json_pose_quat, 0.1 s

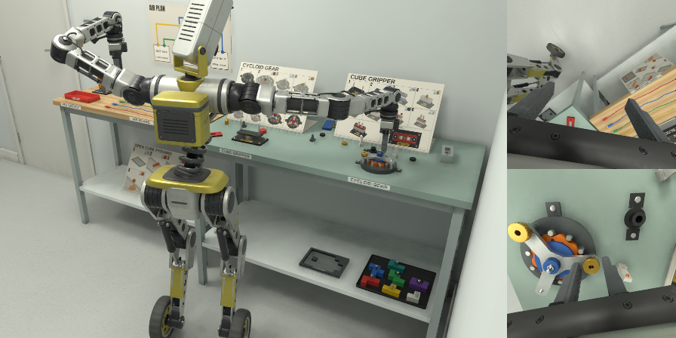R 303 -706 68, 0 0 -100, 100 -7 0, 33. L 285 425 317, 0 0 -100, 91 41 0, 110. Base. Camera -1472 -601 778, 88 22 -43, 24 -97 0
{"right": {"position": [0.303, -0.706, 0.068], "rotation": [0.001, 0.732, 0.681, -0.001], "gripper": 0.033}, "left": {"position": [0.285, 0.425, 0.317], "rotation": [0.000, -0.541, -0.841, -0.001], "gripper": 0.110}, "base": [0.000, 0.000, 0.000]}

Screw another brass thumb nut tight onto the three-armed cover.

{"right": {"rotation": [0.000, 0.732, 0.681, -0.002]}}
